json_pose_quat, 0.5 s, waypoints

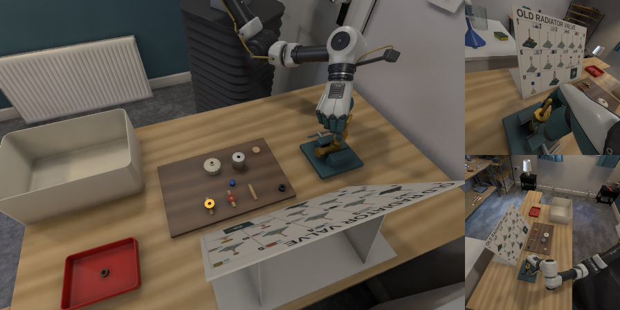R 625 -299 109, 34 3 -94, 17 -98 3, 15, tips 15 24 124, 15 63 126, 7 45 63, -10 43 56, -22 42 51. Base. Camera 696 -821 584, -41 46 -79, 76 65 -1
{"arm": {"position": [0.625, -0.299, 0.109], "rotation": [0.002, 0.981, 0.088, 0.175], "gripper": 0.015, "thumb": [0.015, 0.024, 0.124], "index": [0.015, 0.063, 0.126], "middle": [0.007, 0.045, 0.063], "ring": [-0.010, 0.043, 0.056], "little": [-0.022, 0.042, 0.051]}, "base": [0.000, 0.000, 0.000]}

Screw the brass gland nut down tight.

{"arm": {"position": [0.625, -0.299, 0.110], "rotation": [-0.051, 0.924, 0.321, 0.203], "gripper": 0.024, "thumb": [0.015, 0.020, 0.124], "index": [0.015, 0.074, 0.126], "middle": [0.007, 0.044, 0.071], "ring": [-0.010, 0.041, 0.062], "little": [-0.021, 0.039, 0.056]}}
